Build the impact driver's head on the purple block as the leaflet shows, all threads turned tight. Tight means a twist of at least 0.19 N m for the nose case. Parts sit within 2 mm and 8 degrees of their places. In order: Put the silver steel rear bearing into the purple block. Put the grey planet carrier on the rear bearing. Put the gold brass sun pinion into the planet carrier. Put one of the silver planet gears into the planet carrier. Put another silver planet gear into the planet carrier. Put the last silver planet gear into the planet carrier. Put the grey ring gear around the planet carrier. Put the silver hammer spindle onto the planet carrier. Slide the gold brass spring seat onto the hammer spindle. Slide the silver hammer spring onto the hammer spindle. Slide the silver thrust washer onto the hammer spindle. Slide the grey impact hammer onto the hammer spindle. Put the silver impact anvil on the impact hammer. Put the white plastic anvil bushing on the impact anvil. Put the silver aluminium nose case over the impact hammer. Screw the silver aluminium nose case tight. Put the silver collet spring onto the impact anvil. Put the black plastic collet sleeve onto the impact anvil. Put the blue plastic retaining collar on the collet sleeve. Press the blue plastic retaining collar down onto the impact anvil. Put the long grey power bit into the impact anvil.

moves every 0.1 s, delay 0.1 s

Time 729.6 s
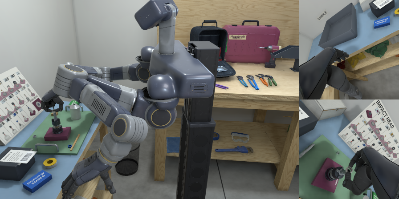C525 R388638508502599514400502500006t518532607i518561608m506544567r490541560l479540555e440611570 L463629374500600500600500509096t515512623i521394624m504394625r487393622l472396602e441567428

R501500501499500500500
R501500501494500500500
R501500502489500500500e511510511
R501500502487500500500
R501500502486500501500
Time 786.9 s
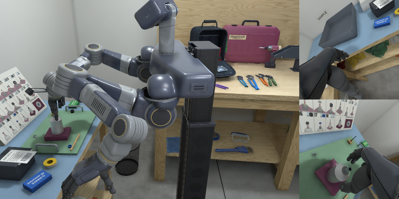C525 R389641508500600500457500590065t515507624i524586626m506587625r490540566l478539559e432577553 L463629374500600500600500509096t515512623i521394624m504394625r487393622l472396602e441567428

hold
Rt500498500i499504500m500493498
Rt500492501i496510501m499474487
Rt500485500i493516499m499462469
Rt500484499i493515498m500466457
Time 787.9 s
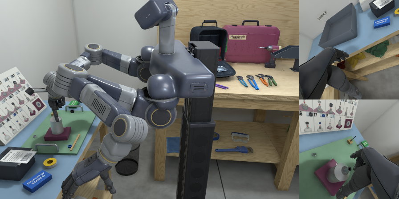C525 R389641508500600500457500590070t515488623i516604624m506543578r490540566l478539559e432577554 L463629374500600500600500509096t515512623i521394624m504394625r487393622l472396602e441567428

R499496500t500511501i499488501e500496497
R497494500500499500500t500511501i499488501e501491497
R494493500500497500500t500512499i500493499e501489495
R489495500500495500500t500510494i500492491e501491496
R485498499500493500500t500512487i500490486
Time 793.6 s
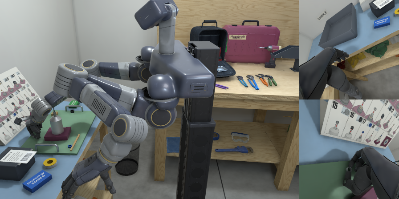C525 R359673505500600502423499564003t518533606i519560608m506543568r490540561l479539555e428596544 L463629374500600500600500509096t515512623i521394624m504394625r487393622l472396602e441567428

R501480501t500502499m500501498r500501498l500501499
R502474501500499500500
R505467500500496499500
R508461501502493499500m500500499r499501499l500501499
R514459501504488498500e506472514
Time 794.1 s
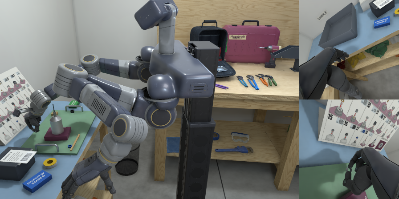C525 R360661505501600502422499562004t518533606i519560608m506544566r490541558l478541553e429589547 L463629374500600500600500509096t515512623i521394624m504394625r487393622l472396602e441567428

R520461501505482497500e509469518
R524465501506478496500
R526470501507476496500
R527476501508474497500
R528480501508474498500
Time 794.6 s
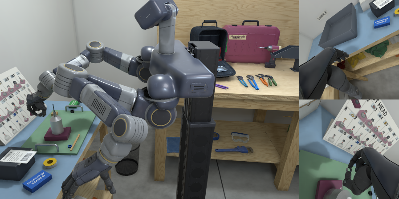C525 R370641506503599514405499531004t518533606i519560608m506544565r490541557l478542552e434574558 L463629374500600500600500509096t515512623i521394624m504394625r487393622l472396602e441567428

R528484500508475499500
R527489501509476499500e512498521
R525495501508478500500e508513522
R521502501506481500500e507515520
R512506501503489500500
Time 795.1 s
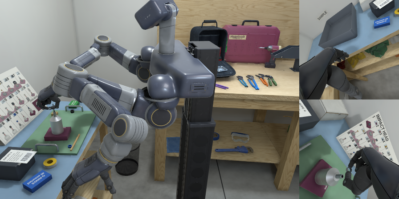C525 R385633507494595529401499483004t518533606i519560608m506544565r490541557l478542552e441571571 L463629374500600500600500509096t515512623i521394624m504394625r487393622l472396602e441566428

R504508500
R502506500500500500500
hold
R501499500
hold
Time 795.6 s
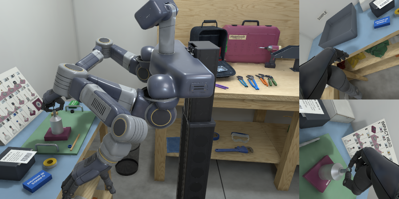C525 R388636508491595531404499474004t518533606i519560608m506544565r490541557l478542552e442574573 L463629374500600500600500509096t515512623i521394624m504394625r487393622l472396602e441567428

hold
R500501501
R499502502
R500502502
R501501501
R501501501i501495497r500501500
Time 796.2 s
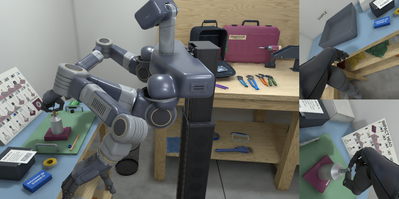C525 R387637508491595531403499474004t518533606i519560608m506544565r490541557l478542552e442574574 L463629374500600500600500509096t515512623i521394624m504394625r487393622l472396602e441567428

R501501501
R501501502
R501501502499500500500
R501501501494500499500
R501500501489500498500
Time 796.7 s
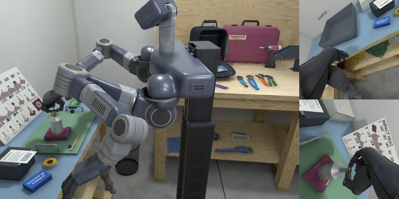C525 R387638509491595529404499474004t518533606i519559607m506544565r490542557l478542552e442575574 L463629374500600500600500509096t515512623i521394624m504394625r487393622l472396602e441567428

R501500502487500497500
R501500502487499497500
R500500501487500497500e511511515
R501500501488500497500
R501500500492500498500
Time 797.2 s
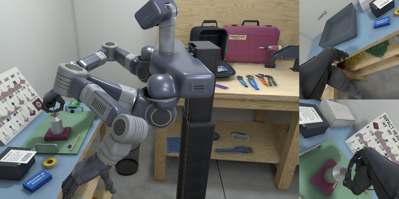C525 R387639509497600506403498474004t518533606i519559607m506544565r490542557l478542552e448581583 L463629374500600500600500509096t515512623i521394624m504394625r487393622l472396602e441567428

hold
hold
hold
R501502500
R501505500
R501506500
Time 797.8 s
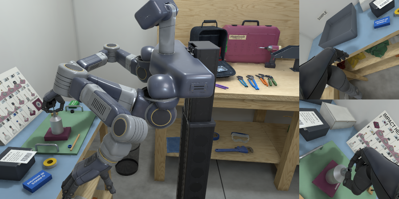C525 R387639508498600501403499474004t518533606i519559607m506544565r490542557l478542552e450584586 L463629374500600500600500509096t515512623i521394624m504394625r487393622l472396602e441567428

R501507501
R501506500
R501504500
hold
hold
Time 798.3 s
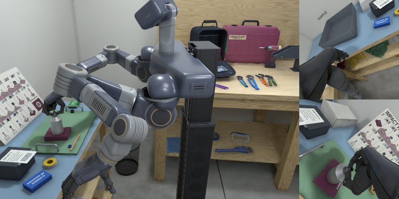C525 R387643508498600501403499474004t518533606i519559607m506544565r490542557l478542552e449586586 L463629374500600500600500509096t515512623i521394624m504394625r487393622l472396602e441567428

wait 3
Rt500501500i500498499
Rt499500500i500499500
Rt500498500i500502500
Rt500497501i500503500
Rt500496500i500504500
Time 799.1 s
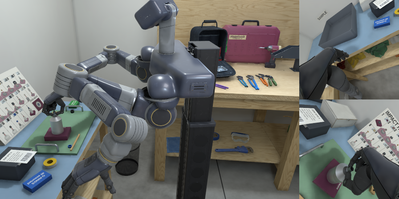C525 R387643509498600501403499474005t518532606i519560608m506544565r490542557l478542552e449586586 L463629374500600500600500509096t515512623i521394624m504394625r487393622l472396602e441567428

Rt500495500i499505500m500500502r500500502l500500501
Rt500497499m500499506r500500503l500498504
Rm500500506r500499504l500499503
R501498500m500500506r500500504l501498505
R502495500m500500504r500500502l501499504
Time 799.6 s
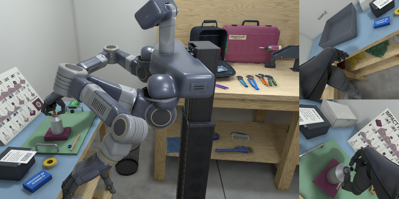C525 R387643509498600501403499474013t518527606i518566608m506543570r490542560l478540555e449586586 L463629374500600500600500509096t515512623i521394624m504394625r487393622l472396602e441567428

R502490500r500500502
R501485500r500500502
R501483500m500500501l500500501e500489498
R501482500
R501485500r500499501
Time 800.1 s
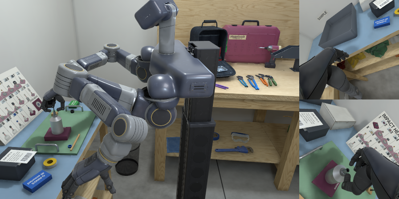C525 R387637509498600501403499474013t518527606i518566608m506543574r490542564l478539559e450582586 L463629374500600500600500509096t515512623i521394624m504394625r487393622l472396602e441567428

hold
Rr500499501
Rr500499501
hold
hold
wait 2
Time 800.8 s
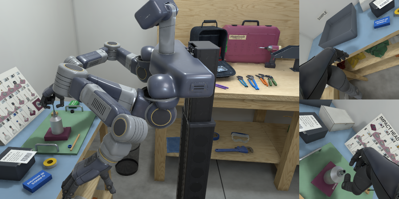C525 R387633509498600501403499474013t518527606i518566608m506543574r490540566l478539559e450581586 L463629374500600500600500509096t515512623i521394624m504394625r487393622l472396602e441567428

hold
Rt500500502i499502502
Rt500494509i498509510
Rt500480517i497524517
Rt499468516i498531514
Rt500468508i500526506
Rt498479501i501516499
Rt498491498
